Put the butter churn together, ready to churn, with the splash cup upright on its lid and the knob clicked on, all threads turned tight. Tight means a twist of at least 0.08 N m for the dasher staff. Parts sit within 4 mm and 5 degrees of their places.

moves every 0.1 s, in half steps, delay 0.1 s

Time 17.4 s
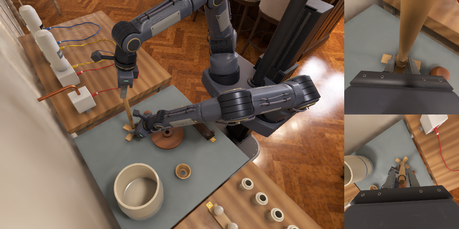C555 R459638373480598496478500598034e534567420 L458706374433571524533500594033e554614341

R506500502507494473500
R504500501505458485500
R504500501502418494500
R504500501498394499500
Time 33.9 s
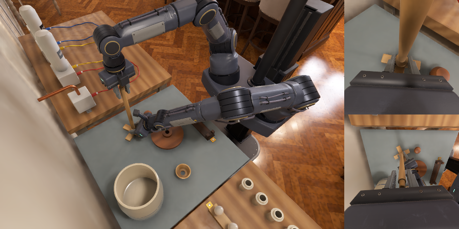C555 R459641373500600500566500575030e528576411 L458706374433570523532500595033e553613342

R502498501500382500500
R502498501500384500500
R502498501500384500500
R502498501500384500500e485502512
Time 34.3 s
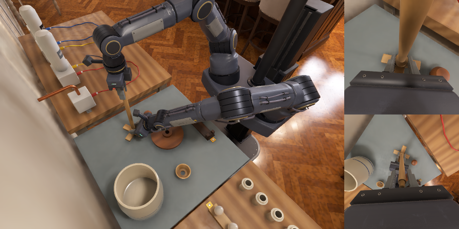C555 R459641373500600500490500599030e525575416 L458706374433570523532500595033e553613342

R504500499500382500500
R504500501500384500500
R502498501500386500500
R502498501500386500500
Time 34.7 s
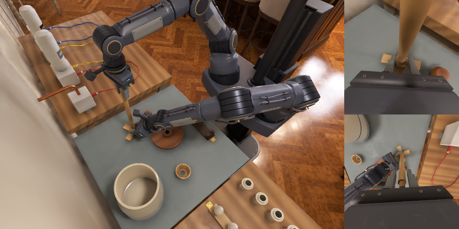C555 R459641373500600500420500559030e523574420 L458706374433570523532500595033e553613342

R504498501501386498500
R504498501501388498500
R503498499498384499500
R502498501498386499500e489504509
